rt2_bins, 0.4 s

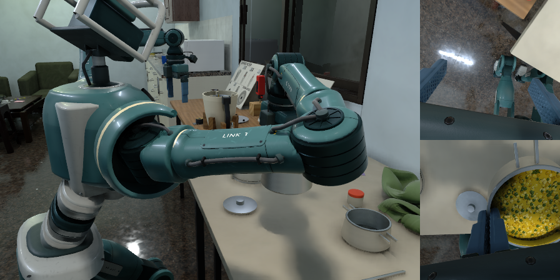R 363 -225 177, 2 12 -99, -20 -97 -12, 3. L 366 312 234, 0 0 -100, 0 -100 0, 110. Base. Camera -135 -745 455, 49 81 -32, 85 -52 -1

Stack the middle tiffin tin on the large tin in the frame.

0 145 191 160 128 127 124 254 128 128 128 128 128 128 0 128 128 128
